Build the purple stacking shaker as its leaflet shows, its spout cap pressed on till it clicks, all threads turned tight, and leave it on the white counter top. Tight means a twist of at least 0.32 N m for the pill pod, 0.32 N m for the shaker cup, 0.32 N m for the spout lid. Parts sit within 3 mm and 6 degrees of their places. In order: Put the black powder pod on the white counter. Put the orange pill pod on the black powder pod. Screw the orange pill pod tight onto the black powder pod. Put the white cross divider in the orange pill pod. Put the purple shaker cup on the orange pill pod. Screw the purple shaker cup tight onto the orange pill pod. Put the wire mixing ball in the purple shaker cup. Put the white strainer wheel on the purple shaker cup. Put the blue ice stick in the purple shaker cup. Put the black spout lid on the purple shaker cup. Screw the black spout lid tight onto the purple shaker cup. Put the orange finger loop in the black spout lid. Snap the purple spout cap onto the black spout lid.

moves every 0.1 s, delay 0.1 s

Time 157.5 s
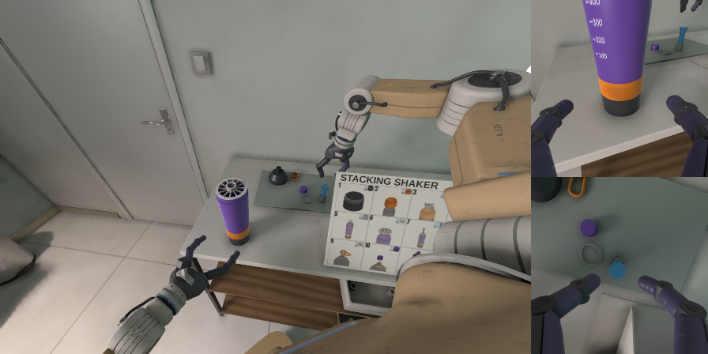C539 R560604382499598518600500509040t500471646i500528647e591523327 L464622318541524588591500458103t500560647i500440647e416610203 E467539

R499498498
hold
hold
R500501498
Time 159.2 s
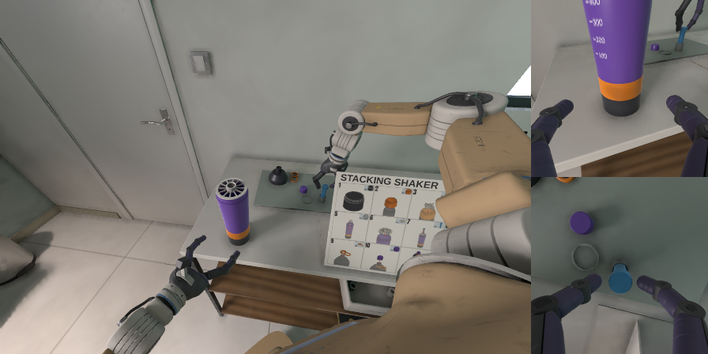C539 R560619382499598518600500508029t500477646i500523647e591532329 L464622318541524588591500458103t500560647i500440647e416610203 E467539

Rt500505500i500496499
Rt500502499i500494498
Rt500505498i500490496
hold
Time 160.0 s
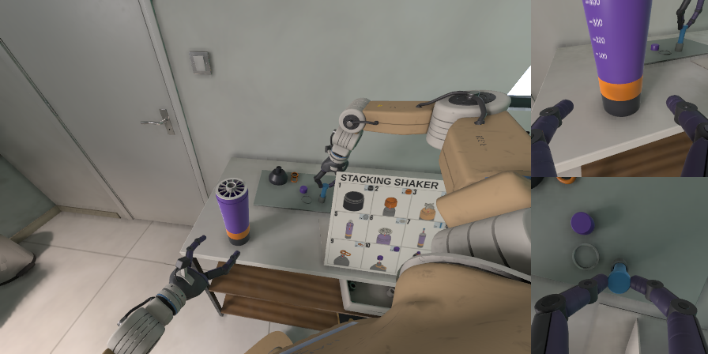C539 R560616382499598518600500508021t500480646i500518646e592531329 L464622318541524588591500457103t500560647i500440647e416610202 E467539

R500472498
R500470498
R500477498
R500484499
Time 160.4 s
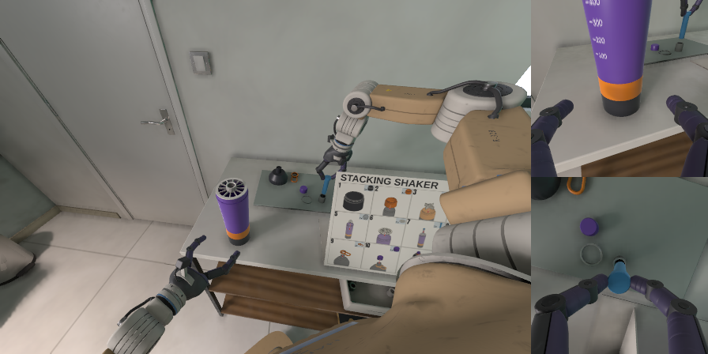C539 R560605382498598518600500508021t500480646i500518646e592527328 L464622318541524588591500457103t500560647i500440647e416610203 E467539

R499491499
hold
hold
hold
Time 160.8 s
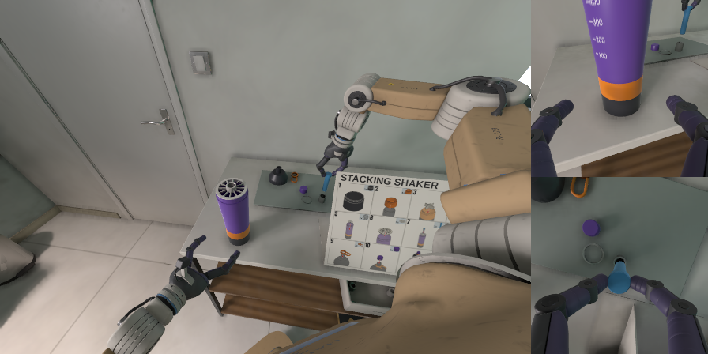C539 R560603382499598518600500508021t500480646i500518646e592526328 L464622318541524588591500458103t500560647i500440647e416610203 E467539

R496495496500499500500
R490490495500498500500
R481482492500496500500e490487502
R474475489500494500500e486479501
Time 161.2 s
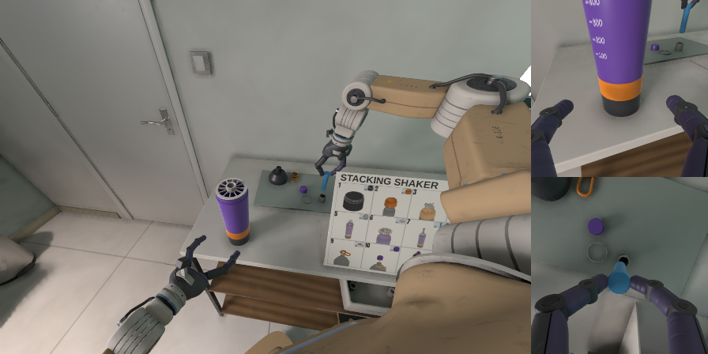C539 R555600380498598518599500512021t500480646i500518646e590524328 L464622318541524588591500457103t500560647i500440647e416610202 E467539

R468470485499492500500e482474500
R465467483499491500500e479474500
R463466482499491500500e478473498
R463467482499491500500e476472496
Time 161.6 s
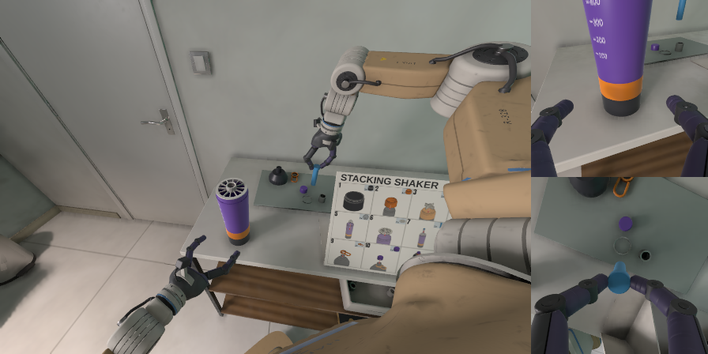C539 R541587374496599517597500524021t500480646i500518646e583512327 L464622318541524588591500458103t500560647i500440647e416610203 E467539

R463466481500491500500e475471494
R464467480500492500500e475473492
R464468479499492501500e474474490
R464469479499491501500e473475488
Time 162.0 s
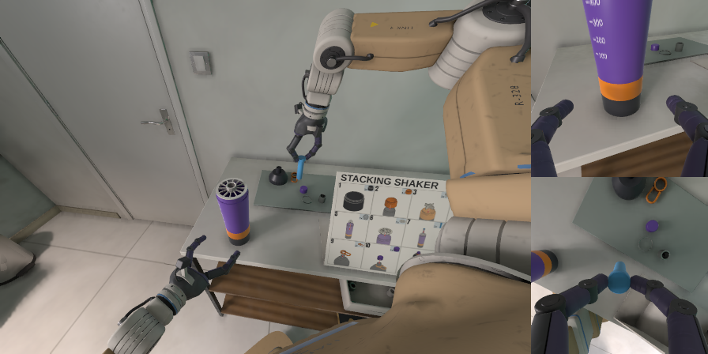C539 R524572366494599516593500537021t500480646i500518646e572499323 L464622318541524588591500458103t500560647i500440647e417610203 E467539

R464470479499491500500
R464471479500491500500
R464473478500491500500e472482487
R464475478499491500500e470481484
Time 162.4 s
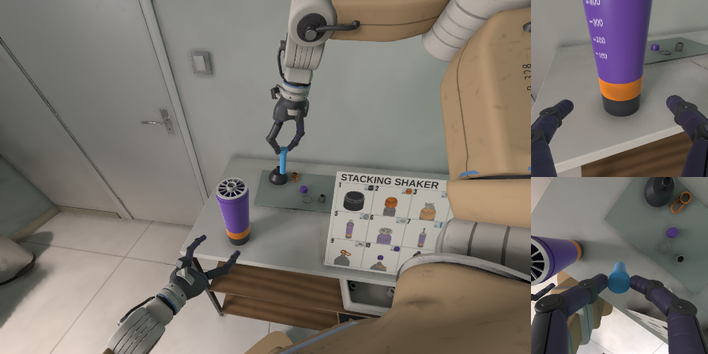C539 R508560357492599515587500549021t500480646i500518646e560490318 L464622318541524588591500458103t500560647i500440647e417610203 E467539

R462477477500491501500e469486485
R460479477500490501500e469491486
R459483477500489501500
R458488477500488500500
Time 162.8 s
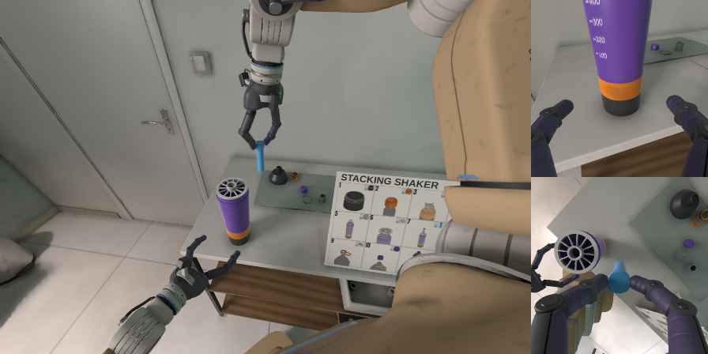C539 R491552348489599513579500562021t500480646i500518646e547485311 L464622318541524588591500458103t500560647i500440647e417610203 E467539

R463496480500489500500
R468503483500490501500
R478509488500493501500
R489511493500496501500
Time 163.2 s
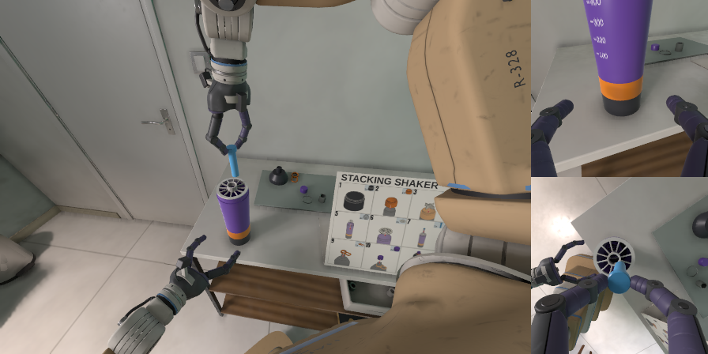C539 R477553341488599512569500572021t500480646i500518646e537486309 L464622318541524588591500458103t500560647i500440647e417610203 E467539

R496510497
R500507499
hold
hold
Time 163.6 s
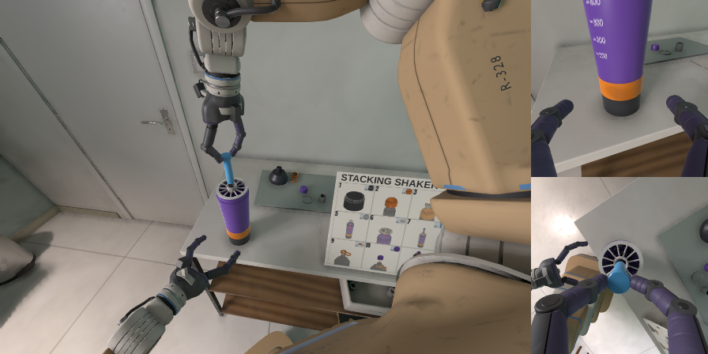C539 R475556340487599511568500573021t500480646i500518646e536487310 L464622318541524588591500458103t500560647i500440647e417610203 E467539

Rt500507498i500492498
hold
hold
hold
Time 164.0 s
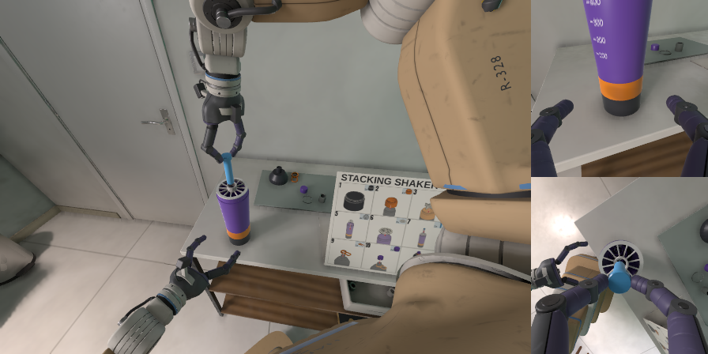C539 R475556340487599511568500574021t500481646i500519647e537487310 L464622318541524588591500458103t500560647i500440647e417610203 E467539

R502500499
hold
R502499499
hold
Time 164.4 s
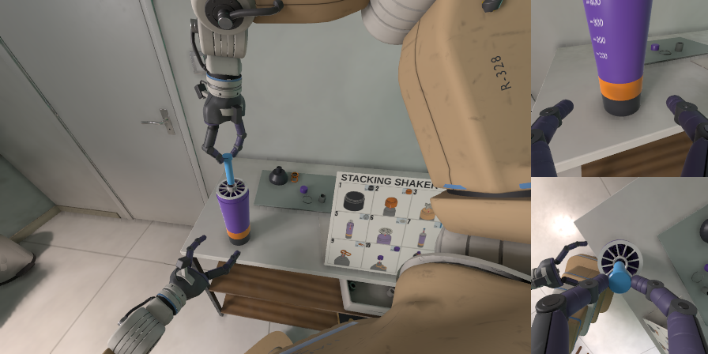C539 R476557340487599511568500573021t500481646i500519647e537487311 L464622318541524588591500458103t500560647i500440647e417610203 E467539

hold
hold
R501501500
R501503500
R501505500
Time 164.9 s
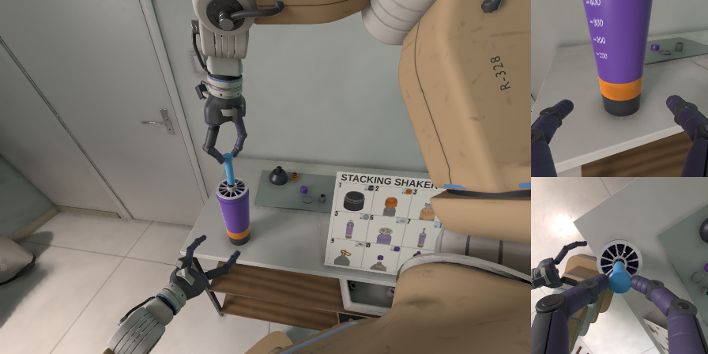C539 R476558341487599511568500573021t500481646i500519647e537488311 L464622318541524588591500458103t500560647i500440647e417610203 E467539

R501506500
R501508499
R501510499
R501514499
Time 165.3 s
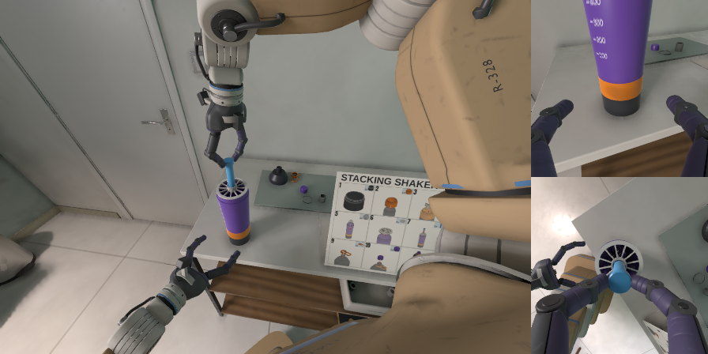C539 R476562341487599511568500573021t500481646i500519647e538489313 L464622318541524588591500458103t500560647i500440647e417610203 E467539

R501517499
R501518499
R501518498
R501518498
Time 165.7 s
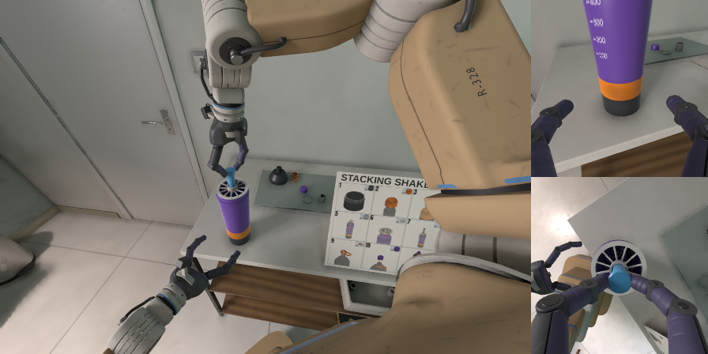C539 R476570341487599511568500573021t500481646i500519647e538493317 L464622318541524588591500458103t500560647i500440647e417610203 E467539

R500516499
R500514499
R501510499
R501506498
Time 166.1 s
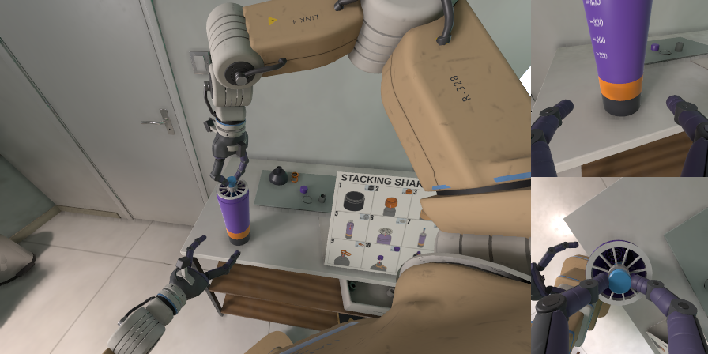C539 R476577341487599511568500573021t500481646i500519647e538496320 L464622318541524588591500458103t500560647i500440647e417610203 E467539

R501502499
R500500499
hold
hold
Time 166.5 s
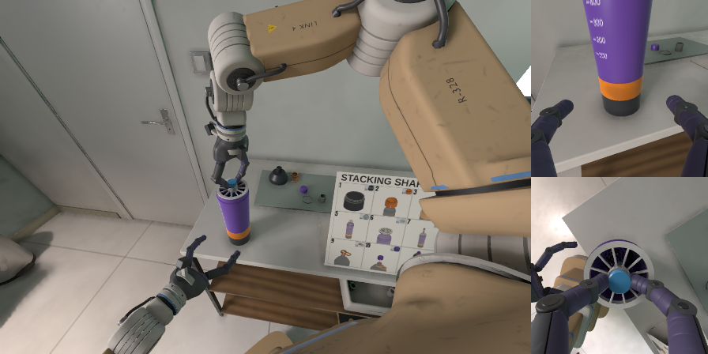C539 R476578341487599511568500573021t500481646i500519647e538497320 L464622318541524588591500458103t500560647i500440647e417610203 E467539

hold
Rt500503499i500495499
Rt500501500i500499500
Rt500498500i500502500
Rt500496500i500504500
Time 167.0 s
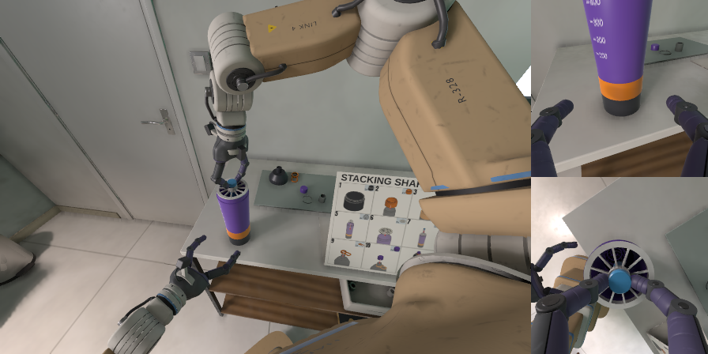C539 R476578341487599511568500573022t500481646i500520647e538497320 L464622318541524588591500458103t500560647i500440647e417610203 E467539

Rt500493500i500507499
hold
Rt500497500i500503499
Ri500501500
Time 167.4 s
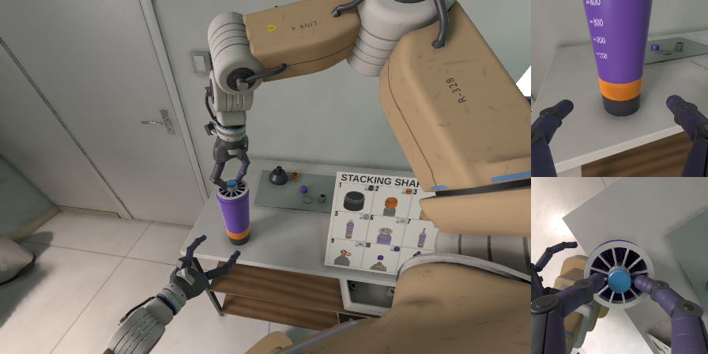C539 R476578341487599511568500573035t500474646i500526647e538496320 L464622318541524588591500458103t500560647i500440647e417610203 E467539

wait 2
R501497499
R501494499
R501489498
R501486498
